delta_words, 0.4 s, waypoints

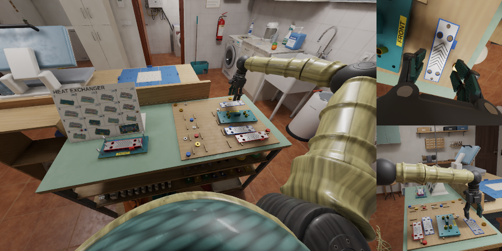R 341 514 811, 0 100 -1, -20 1 98, 68. Base. Head -19 46. Camera 597, 0 71 70, 100 0 0

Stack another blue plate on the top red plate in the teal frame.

R right 2 down 60 tipaway 1 B500500500
